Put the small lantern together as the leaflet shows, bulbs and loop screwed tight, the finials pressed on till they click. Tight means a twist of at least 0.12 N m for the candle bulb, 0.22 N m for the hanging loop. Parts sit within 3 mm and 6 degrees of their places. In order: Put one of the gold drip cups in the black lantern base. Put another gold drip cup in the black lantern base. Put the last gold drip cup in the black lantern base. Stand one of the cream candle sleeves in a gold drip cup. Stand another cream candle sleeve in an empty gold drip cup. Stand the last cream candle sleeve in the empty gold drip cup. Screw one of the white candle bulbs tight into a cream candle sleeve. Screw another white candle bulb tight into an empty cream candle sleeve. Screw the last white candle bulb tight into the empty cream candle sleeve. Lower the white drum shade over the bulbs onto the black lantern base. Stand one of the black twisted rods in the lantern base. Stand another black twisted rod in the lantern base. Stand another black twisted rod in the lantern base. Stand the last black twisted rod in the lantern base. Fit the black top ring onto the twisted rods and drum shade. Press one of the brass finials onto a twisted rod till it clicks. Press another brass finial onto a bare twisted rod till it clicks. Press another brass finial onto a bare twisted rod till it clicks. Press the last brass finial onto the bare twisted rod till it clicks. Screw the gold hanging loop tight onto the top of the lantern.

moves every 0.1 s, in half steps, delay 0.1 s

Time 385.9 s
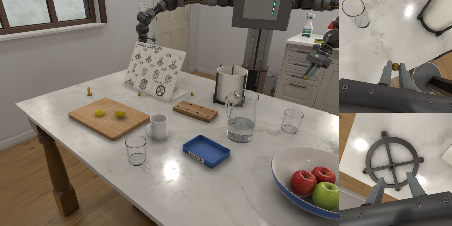C529 R447628705500600501508501400050e497529727 L672607546453588489477500597016e759528576

R502518508500502500500
R502538516
R504554518498502500500
R502558514498502500500
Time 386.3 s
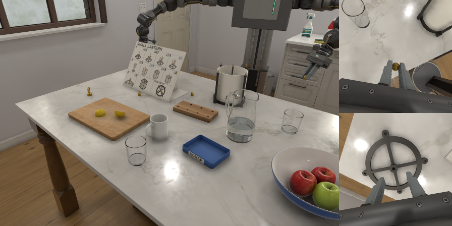C529 R447633707500600501507501400050e497530726 L672608546453588489477500597016e759528576

R500558508
R500556502
R502552500
R502544500
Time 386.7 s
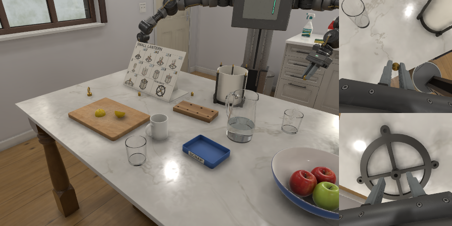C529 R447645709501600500506500400050e497537723 L672607546453588489477500597016e759528576

R500528500
R500512500
hold
hold
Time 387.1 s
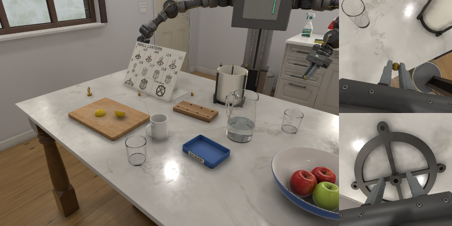C529 R447650709500600500506500400050e498542720 L672608546453588489477500597016e759528576

hold
R500498500500500500460
R500500500500500500460
R500500500500500500460
R500500500500500500460
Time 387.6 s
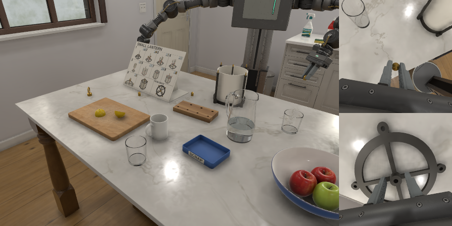C529 R447650709500600500506500400036e498542720 L672608546453588489477500597016e759528576

R500498500500500500471
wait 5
R500498502
hold
hold
R508470494500498502500
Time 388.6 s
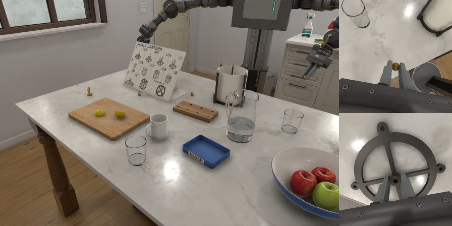C529 R447650709500600500506500400025e498542720 L672608546453588489477500597016e759528576

R520444484502492502500
R542426460500482500500
R565424441500474498500
R577426427498470498500e502450538
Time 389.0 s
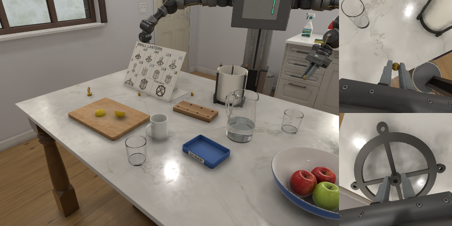C529 R452640704500600501514501401025e497534726 L671607546453588489477500597016e758528576

R579432423498470500500
R577436423498468500500
R575436425500468498500
R577434425500468498500
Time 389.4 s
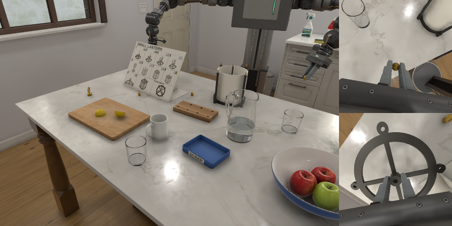C529 R467628690499600500534501406025e498527732 L672608546453588489477500597016e759528576

R579434425500468498500
R579432425500468500500
R579434425500468500500
R579434425500468500500
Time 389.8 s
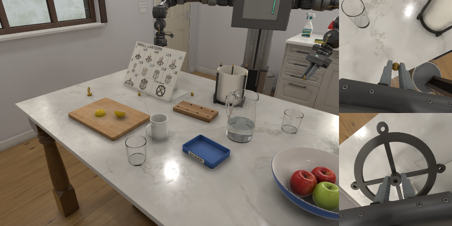C529 R482615676499600501554501416025e497524730 L672608546453588489477500597016e759528576

R579434423498468498500e495472448
R577434425498470498500e495458436 Le500498498
R579434425500468498500e497444428
R579434425500468500500e503432420
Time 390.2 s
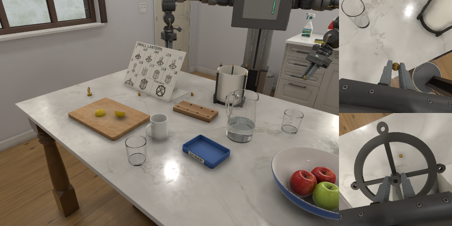C529 R496603661499600500570500429025e496519721 L671608546453588489477500597016e758527576

R579432425500468500500e509432414
R579432425500468500500e515430414
R579432427500468498500e521434414
R577434427500468498500e525436418
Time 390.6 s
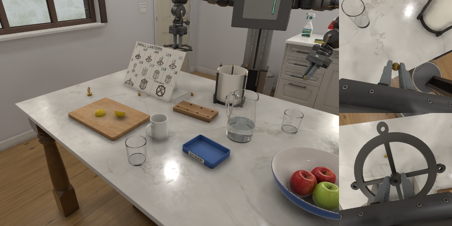C529 R512591646499600500584501446025e497506704 L672608546453588489477500597016e758527576

R579438427500468500500e535430412
R581450423500468500500e541438406
R585466421500466500500e545452404
R589478417500464500500e547470402
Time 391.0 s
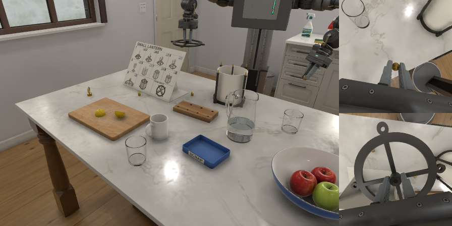C529 R527581632500600501594501465025e503493687 L671607546453588489477500597016e758527576

R589484417498464500500e553478401
R589492415498464500500e557484403
R587498417498464500500e563490405
R587508419500464500500e567500405
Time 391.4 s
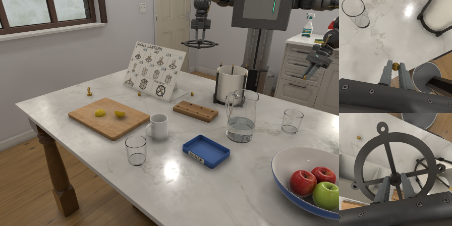C529 R544579615499600500599501490025e514488667 L672608546453588489477500597016e758527576

R587514419500464498500e569508409
R585522419500466500500e575514411
R583526421498466500500e579516417
R585526421498466500500e581526421
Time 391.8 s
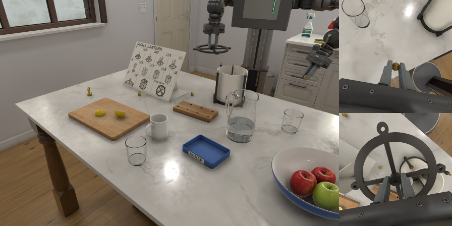C529 R561583599500600501599500514025e527490648 L672608546453588489477500597016e758527576

R583526421498466500500e583530427
R583526423498466500500e591530431
R579524425498468500500e593526439
R565518439498474500500e580520453
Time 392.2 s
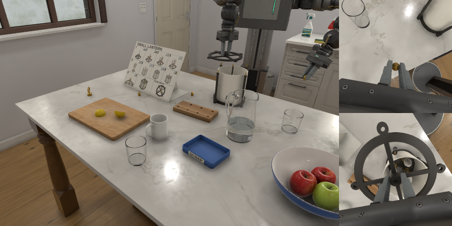C529 R577589583500600500593500537025e544495633 L672608546453588489477500597016e758527576

R546512456498480500500e560514469
R522502478e532506484
R506498494e512502494
Re502498500
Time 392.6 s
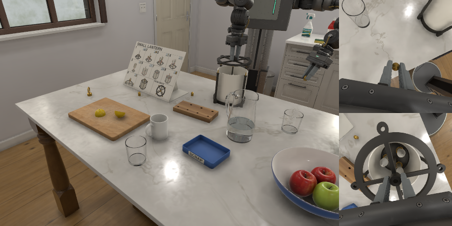C529 R586592575500600500588500548025e557499626 L672608545453588489477500597016e758527576

hold
hold
R502498500
R500502502502500500500
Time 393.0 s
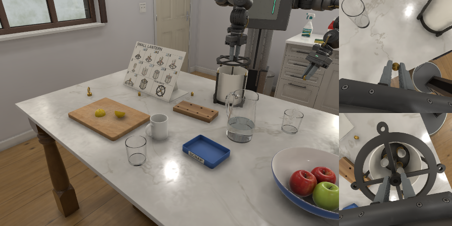C529 R585592575500600499588500548025e557499626 L672608546453588489477500597016e758527576

R498506502
R498506502
R498508502
R500508502500498500500
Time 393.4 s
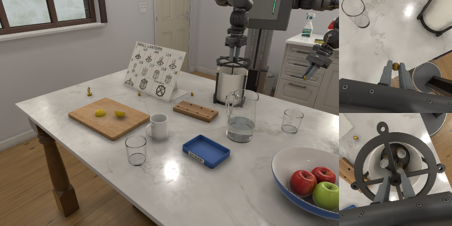C529 R585594575500600500588500548025e557500625 L672608546453588489477500597016e758527576

R500508502
R500506502
R500506502
R500508502
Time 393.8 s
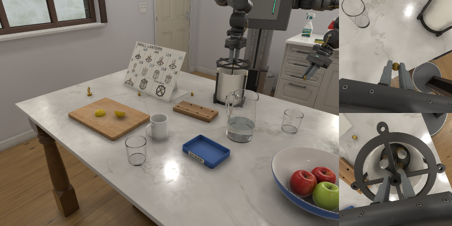C529 R585596575500600500587500548025e557502625 L672608545453588489477500597016e758527576

R500508502
R500508502
R500506500
R500506502
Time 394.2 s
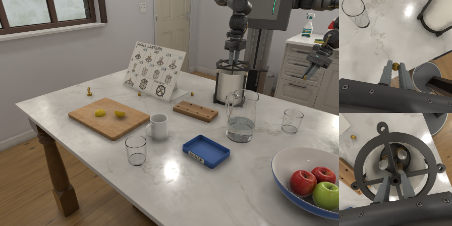C529 R585599575500600500587500548025e557504625 L672608546453588489477500597016e758527576

R500506502
R500508502
R500496502
hold
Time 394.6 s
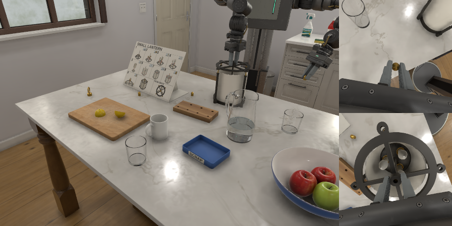C529 R585599575500600500587500548025e557505625 L672607546453588489477500597016e758527576

hold
hold
hold
hold
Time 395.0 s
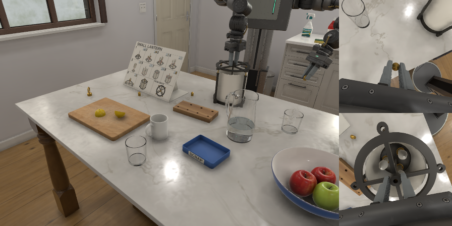C529 R585599575500600500587500548025e557505625 L672608545453588489477500597016e758527576

hold
R500492502
R500488502
R500484502502502500500
R500482502
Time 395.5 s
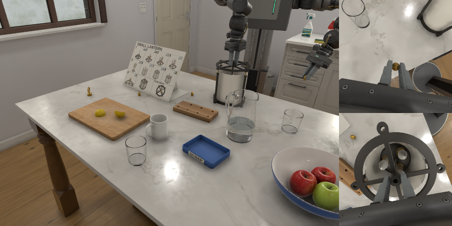C529 R585599575500600500587500548025e557504625 L672608545453588489477500597016e758527576

R500482500
R500484500
hold
R502496502
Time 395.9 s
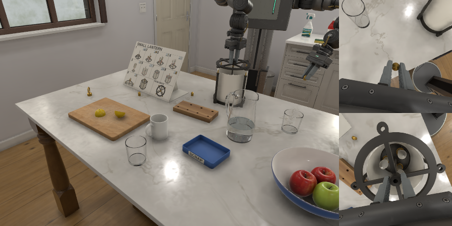C529 R585596575500600501588499548025e558503625 L672608546453588489477500597016e758527576

R502502502
R502506502
R500508500
R500508500
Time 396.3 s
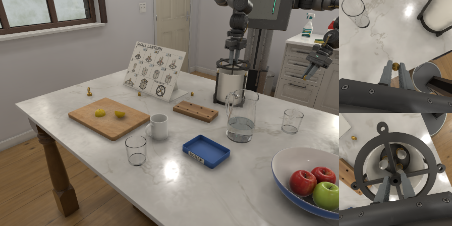C529 R585597575500600501588499548025e558503625 L672608546453588489477500597016e758527576

R500508502
R500506502
R500506502
R500506502
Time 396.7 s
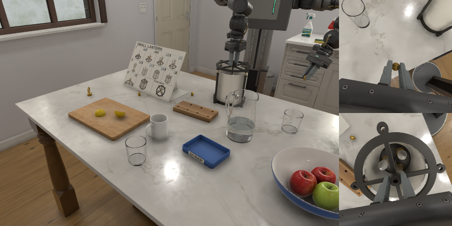C529 R585600575500600501588499548025e558505624 L672608546453588489477500597016e758527576

R500508502
R500508502
R500508500
R500506502
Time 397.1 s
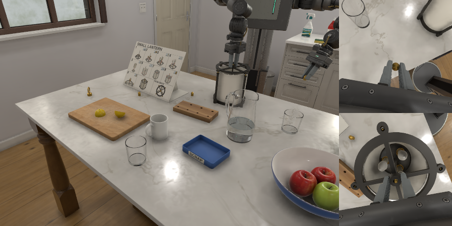C529 R585602575500600501588499548025e558507624 L672608546453588489477500597016e758527576

R500506502
R502506502
R502504502
hold
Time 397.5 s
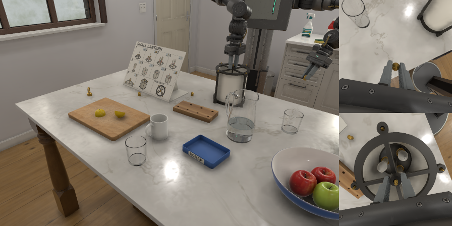C529 R585604575500600501588499548025e558508624 L672608546453588489477500597016e758527576

R500498502
hold
hold
R500502502500500498512
hold
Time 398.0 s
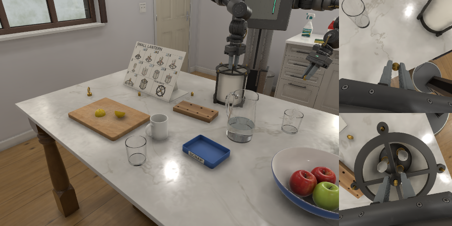C529 R585604575500600501588500548025e558509624 L672608546453588489477500597016e758527576

hold
hold
R498492500 L490498500
R500466500 L470494502500504500500
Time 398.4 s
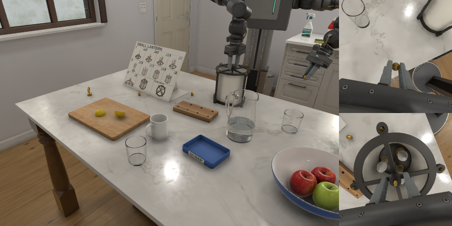C529 R585604575500600501588499548037e558509624 L672608546453588489477500597016e758527576

R492450508 L446490505500508500500
R474456530500504500500e462460524 L420484507500512500500
R451476556500506500500e436468535 L402482509500516500500
R435496571500508500500 L392480509500516500500
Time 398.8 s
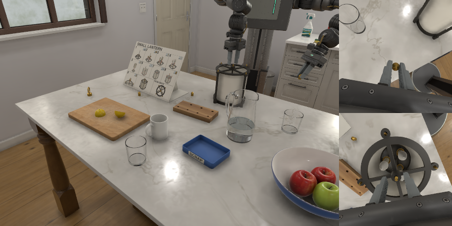C529 R584597577500600501588500547037e554503626 L663606546453588492482500598016e751527572

R427506579500508500500 L392480511498516500500
R425510581500510500500 L394480509498516500500
R427512581502510500500 L396480509500516500500
R429514581502510500500e421500563 L398480509500516500500
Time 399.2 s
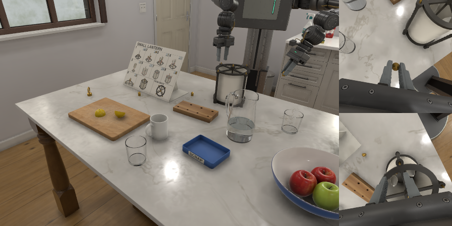C529 R570597592500600500591500542037e537501636 L642602548452588497493500600016e733526565

R429518581502508500500e423504567 L396480509500516500500
R429520581500508498500e427506571 L394482509500516500500
R427522581500508500500 L396482509500514500500
R425522581500510500500 L400482509498514500500
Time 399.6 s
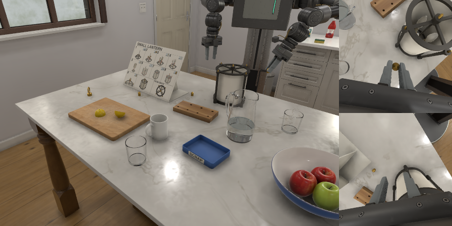C529 R556601608501600500593499536037e522502649 L621599550452588503504499600016e713524561

R427522581500510500500 L414482507498512500500
R429522581500510500500 L436486505498510502500
R431520579500508500500 L460492504500506502500
R435520575500508500500 L482496502
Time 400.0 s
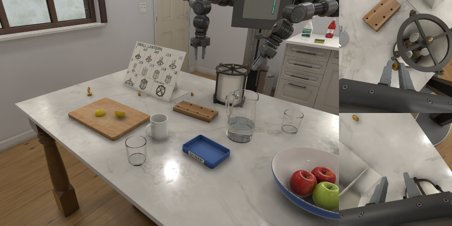C529 R542605624501600500595499530037e509506666 L604596551453588506513500599016e696522562

R441518567500508500500e461528584
R453514554502506500500e469524570
R468510538502504500500
R486504518
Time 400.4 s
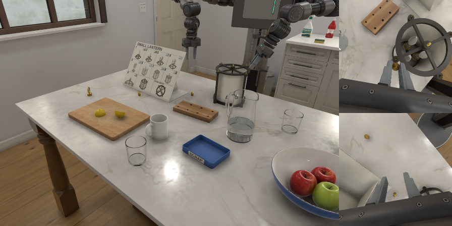C529 R530609637501600500597499525037e501510682 L601595552452588507514500599016e693522562

hold
hold
hold
hold
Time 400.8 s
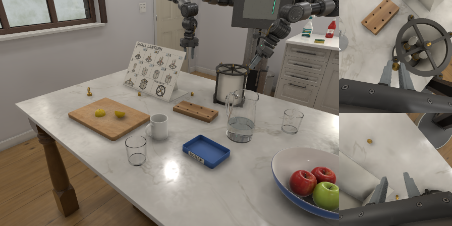C529 R528610639501600500597499524037e500511685 L601595552452588507514500599016e693522562

hold
R498500500
hold
hold
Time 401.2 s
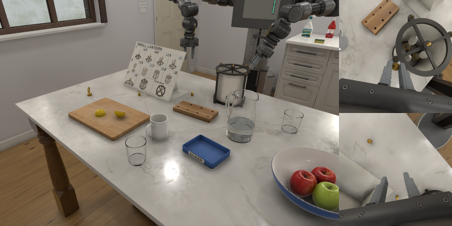C529 R528610639501600500597499524037e500511685 L601595552452588507514500599016e693522562

hold
L500500500
L496502502
L492506502
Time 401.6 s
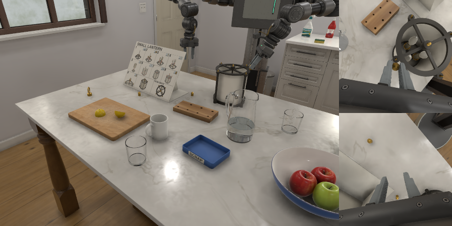C529 R528610639501600500597499524037e500511685 L601595551452588507514500599016e693522562

L490508502
L492508502
L492506502
L492506502
